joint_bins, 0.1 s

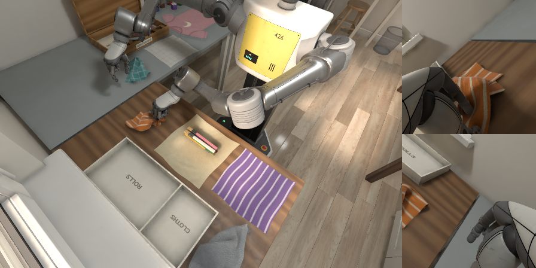R joints -5 87 -1 127 63 -56 38, 521 -481 134, 0 0 -100, 100 9 0, 31, tips 13 18 134, 16 84 135, 7 47 80, -11 44 71. L joints 87 2 -103 99 30 -81 118, 512 -248 18, 17 -5 -98, -95 25 -18, 10, tips 16 -33 133, 17 -72 134, 7 -47 79, -11 -44 70. Torso joints 669. Base. Camera 881 251 774, -46 -32 -83, -64 77 6

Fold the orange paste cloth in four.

128 128 128 128 128 128 128 77 128 128 128 128 128 128 128 128 128 128 128 128 129 133 125 137 122 132 126 16 128 128 128 128 128 128 128 128 128 128 128 127 128 128 128 128
